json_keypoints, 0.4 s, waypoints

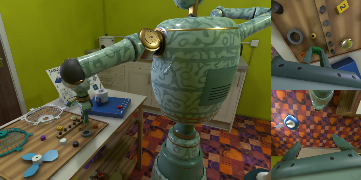R 234 -399 402, 0 0 -100, 57 82 1, 110. L 274 488 49, 1 -1 -100, 100 8 0, 26. Base. Camera -585 618 573, 82 -42 -38, -46 -89 0
{"right": {"points": [233.9, -399.7, 521.6, 197.6, -452.8, 401.3, 271.3, -345.7, 402.0]}, "left": {"points": [273.0, 489.0, 168.9, 296.4, 490.0, 49.0, 251.0, 486.2, 48.8]}, "base": [0.0, 0.0, 0.000]}

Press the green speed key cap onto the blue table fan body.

{"right": {"points": [233.7, -401.5, 521.2, 197.5, -453.6, 400.4, 270.3, -345.9, 402.0]}, "left": {"points": [273.2, 488.6, 198.9, 283.6, 489.0, 78.9, 263.7, 487.1, 78.9]}, "base": [0.0, 0.0, -0.001]}
